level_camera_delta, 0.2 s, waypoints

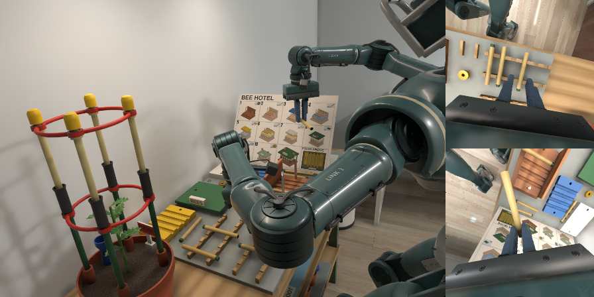R 238 325 1022, 0 100 0, -99 0 -10, 11. L 30 459 633, 22 97 -11, -51 2 -86, 26. Base. Camera 566, -4 37 93, 99 11 0

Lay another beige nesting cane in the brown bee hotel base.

R468527461500466501490 L498500497499500501500 B500500500
